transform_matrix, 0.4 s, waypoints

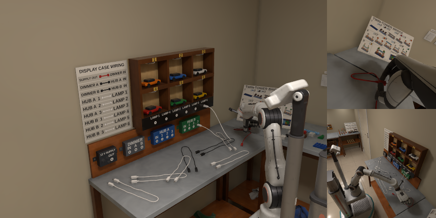R 577 -548 40, 22 -22 -95, 4 -97 23, 0, tips 25 50 155, 26 79 157, 9 64 89, -15 61 79, -31 60 72. Base. Camera -475 1135 835, 72 -62 -31, -66 -75 -4
matrix: 0.974 0.036 0.223 0.577 0.086 -0.973 -0.216 -0.548 0.209 0.229 -0.951 0.040; gripper: 0.000; thumb: 0.025 0.050 0.155; index: 0.026 0.079 0.157; middle: 0.009 0.064 0.089; ring: -0.015 0.061 0.079; little: -0.031 0.060 0.072
base: 0.000 0.000 0.000

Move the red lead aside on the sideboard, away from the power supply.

matrix: 0.894 0.122 0.431 0.599 0.140 -0.990 -0.012 -0.533 0.426 0.071 -0.902 0.025; thumb: 0.026 0.060 0.150; index: 0.028 0.068 0.151; little: -0.030 0.059 0.073
